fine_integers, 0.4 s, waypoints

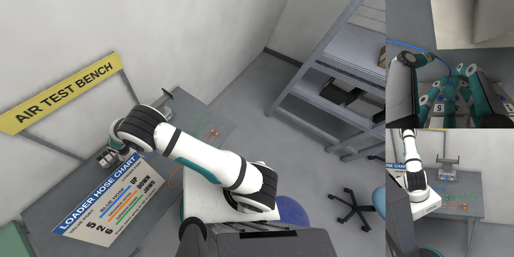R 304 551 901, 5 5 -100, 12 99 5, 45, tips 0 -60 146, 22 -7 147, 7 8 150, 12 -17 93, -9 -4 148. Base. Camera 6 189 1796, 48 -2 -87, -4 -100 0
30425,55146,90130,1910,30919,775,4494,0,-5967,14643,2168,-686,14666,747,846,14989,1195,-1660,9341,-912,-351,14841,0,0,0

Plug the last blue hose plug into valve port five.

30753,55042,90252,1890,30944,797,4095,0,-5965,14645,2093,-685,14700,329,390,14655,1218,-1703,9401,-424,54,14585,-86,62,-8
